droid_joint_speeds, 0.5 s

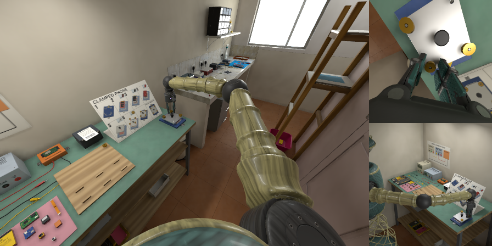R joints 99 40 69 62 104 80 -141, 942 -409 60, -1 0 -100, 33 94 0, 31. Torso joints 594. Base. Camera 124 -46 634, 67 -40 -62, -51 -86 0

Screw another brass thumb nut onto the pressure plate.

[-0.01, 0.01, 0.03, 0.00, -0.02, 0.01, -0.59, 0.72, 0.000, 0.000, 0.000, 0.000]
